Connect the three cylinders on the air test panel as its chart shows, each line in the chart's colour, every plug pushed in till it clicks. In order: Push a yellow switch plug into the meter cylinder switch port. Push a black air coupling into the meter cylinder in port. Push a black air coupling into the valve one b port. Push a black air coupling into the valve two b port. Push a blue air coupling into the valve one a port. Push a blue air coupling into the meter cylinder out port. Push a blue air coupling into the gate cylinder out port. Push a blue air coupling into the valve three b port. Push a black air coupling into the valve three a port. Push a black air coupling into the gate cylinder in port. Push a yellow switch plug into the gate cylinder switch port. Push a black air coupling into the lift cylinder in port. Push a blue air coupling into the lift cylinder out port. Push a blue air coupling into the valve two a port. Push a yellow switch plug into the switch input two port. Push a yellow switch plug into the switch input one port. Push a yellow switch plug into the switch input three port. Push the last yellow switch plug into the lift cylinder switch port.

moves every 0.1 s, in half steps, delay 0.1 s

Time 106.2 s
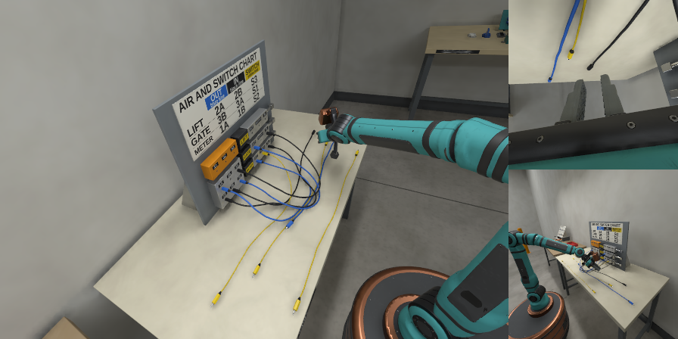C541 R563660472494566575400500492022

R615538473500562498500
R611538472500562498500
R597530476500554498500
R578524481499544498500
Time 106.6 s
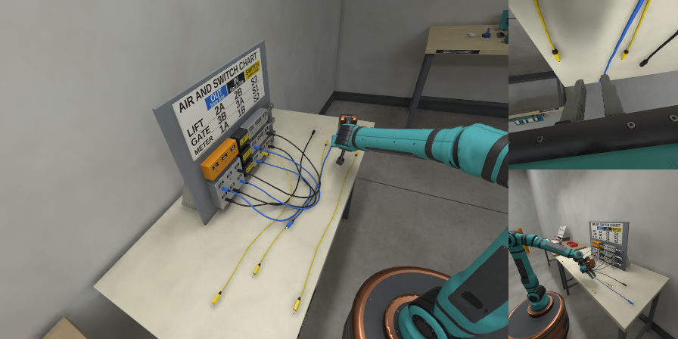C541 R584667467523566572405500531022

R551514487499528498500
R525506492
R507502496500506500500
hold
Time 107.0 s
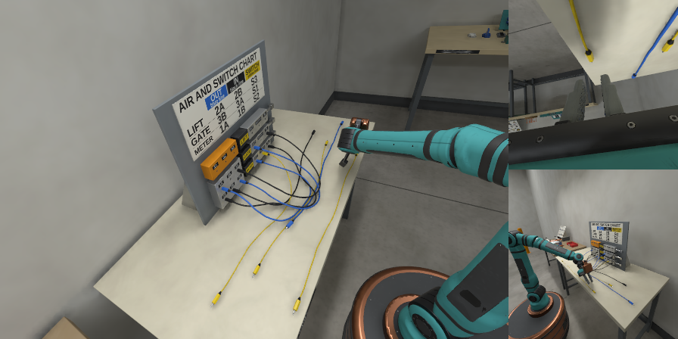C541 R594671465537566565413500550022

hold
R510510513
R518522527
R525536539
